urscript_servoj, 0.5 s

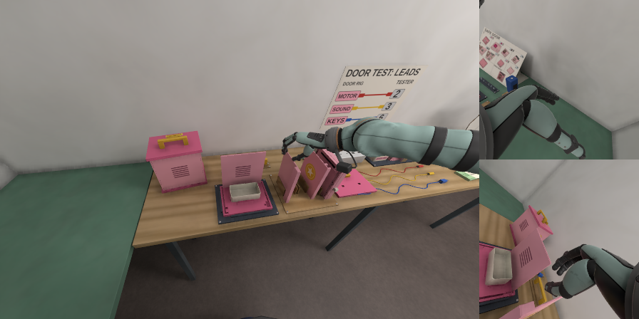R joints 88 98 -81 119 111 -22 -3, 519 -246 213, 30 22 -93, 66 65 37, 22, tips 13 22 105, 20 57 105, 6 57 105. L joints 29 132 9 128 -144 142 -37, 363 440 411, 73 47 -50, 66 -67 33, 81, tips 13 10 103, 18 -89 104, 3 -89 105. Torso joints 205. Base. Head -10 32. Camera 171 -16 528, 73 -15 -67, -17 -98 3
servoj([1.5368, 1.7087, -1.4179, 2.0790, 1.9290, -0.3853, -0.0581]) # right
rq_move(184) # right
set_thumb([0.013, 0.022, 0.105]) # right
set_index([0.020, 0.057, 0.105]) # right
set_middle([0.006, 0.057, 0.105]) # right
servoj([0.5134, 2.3034, 0.1639, 2.2283, -2.5086, 2.4792, -0.6541]) # left
rq_move(0) # left
set_thumb([0.013, 0.010, 0.103]) # left
set_index([0.018, -0.089, 0.104]) # left
set_middle([0.003, -0.089, 0.105]) # left
set_torso([0.205])
set_base([0.000, 0.000, 0.0000])
set_head([-0.1744, 0.5570])

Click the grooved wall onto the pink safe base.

servoj([1.4538, 1.7780, -1.2535, 1.9822, 2.3724, -0.5736, -0.7443]) # right
set_thumb([0.013, 0.021, 0.104]) # right
set_base([0.000, 0.000, 0.0001])
